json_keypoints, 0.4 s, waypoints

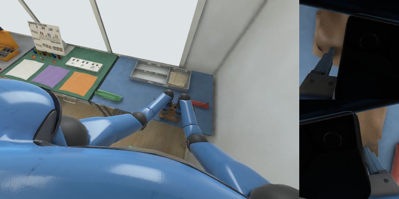R 544 -90 19, 0 0 -100, 100 0 0, 70. L 544 20 18, 0 0 -100, -100 -1 0, 70. Base. Camera 95 20 898, 49 15 -86, 29 -96 0
{"right": {"points": [543.3, -90.4, 138.5, 498.4, -90.6, 18.4, 588.7, -90.4, 18.6]}, "left": {"points": [544.0, 19.9, 138.0, 499.2, 19.5, 17.9, 589.2, 19.9, 18.0]}, "base": [0.0, 0.0, 0.000]}

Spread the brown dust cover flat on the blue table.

{"right": {"points": [540.2, -91.4, 136.6, 496.8, -91.1, 15.9, 587.1, -90.7, 17.3]}, "left": {"points": [542.3, 19.3, 137.6, 497.5, 18.8, 17.6, 587.5, 19.3, 17.7]}, "base": [0.1, 0.0, 0.000]}
